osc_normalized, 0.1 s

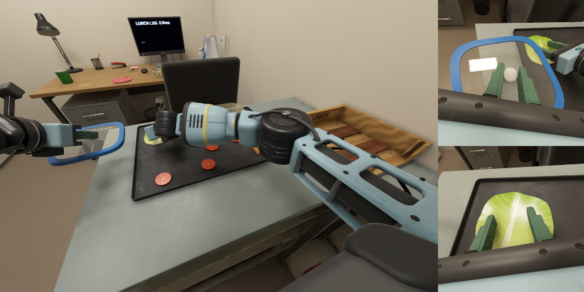R 793 18 20, 78 21 -58, 26 -97 0, 50. L 680 191 131, 74 -31 -59, -38 -92 0, 22. Base. Head -22 41. Camera 239 -31 376, 70 -28 -66, -37 -93 0

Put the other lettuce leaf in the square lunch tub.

[0.000, 0.000, 0.000, 0.000, 0.000, 0.000, 0.27, 0.000, 0.000, 0.000, 0.000, 0.000, 0.000, 0.75, 0.000, 0.000, 0.000, 0.000, 0.000]
